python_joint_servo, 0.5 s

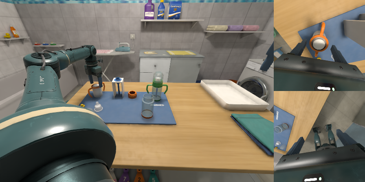R joints 149 2 -121 65 -28 98 -130, 416 -3 368, 0 0 -100, 0 -100 0, 110. L joints -16 102 5 50 105 -89 -23, 311 732 102, 0 0 -100, 25 -97 -1, 83. Torso joints 320. Base. Head 49 31. Camera 89 68 432, 57 64 -51, 75 -66 0
right.servo_j([2.592, 0.037, -2.107, 1.129, -0.489, 1.718, -2.264])
right.gripper.move(0.110)
left.servo_j([-0.280, 1.773, 0.089, 0.876, 1.839, -1.549, -0.409])
left.gripper.move(0.083)
torso.move(0.320)
base.move(0.000, 0.000, 0.000)
head.move(0.851, 0.540)

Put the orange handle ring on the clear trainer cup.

left.servo_j([-0.309, 1.756, 0.094, 0.880, 1.839, -1.518, -0.409])
